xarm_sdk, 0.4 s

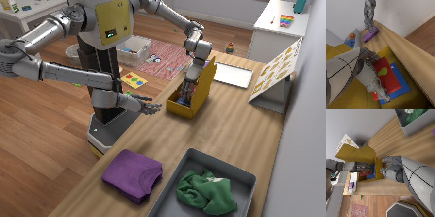R 516 -185 947, -35 90 -26, 84 18 -51, 39, tips 26 88 116, 34 139 119, 6 148 126, -22 140 120. L 585 84 850, 0 0 -100, -19 98 0, 104, tips 8 14 132, 25 -114 133, 7 -114 135, -11 -115 130. Base. Camera 1130 -756 1633, -48 55 -68, 75 66 0
right.set_servo_cartesian([516.1, -185.0, 947.0, -117.2, -55.2, 43.9])
right.set_gripper_position(321)
right.move_thumb(26.3, 88.0, 115.9)
right.move_index(34.4, 138.7, 119.4)
right.move_middle(5.8, 148.1, 126.1)
right.move_ring(-22.2, 139.6, 120.1)
left.set_servo_cartesian([585.3, 84.1, 850.0, -179.9, -0.1, -169.0])
left.set_gripper_position(850)
left.move_thumb(8.3, 13.5, 131.8)
left.move_index(25.3, -114.4, 132.8)
left.move_middle(6.8, -114.1, 135.1)
left.move_ring(-11.4, -114.5, 130.2)
base.move(0.0, 0.0, 0.0)

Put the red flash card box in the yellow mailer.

right.set_servo_cartesian([516.4, -185.0, 946.9, -117.2, -55.2, 44.0])
right.set_gripper_position(319)
right.move_thumb(26.4, 88.3, 115.6)
right.move_index(34.2, 137.9, 119.7)
right.move_middle(5.8, 147.5, 126.2)
left.set_servo_cartesian([588.2, 85.2, 801.5, -179.9, 0.0, -169.4])
left.set_gripper_position(790)
left.move_thumb(5.3, -5.6, 135.8)
left.move_index(25.1, -107.6, 134.5)
left.move_middle(6.7, -104.6, 136.3)
left.move_ring(-11.4, -110.1, 131.2)
base.move(-0.1, 0.1, 0.0)
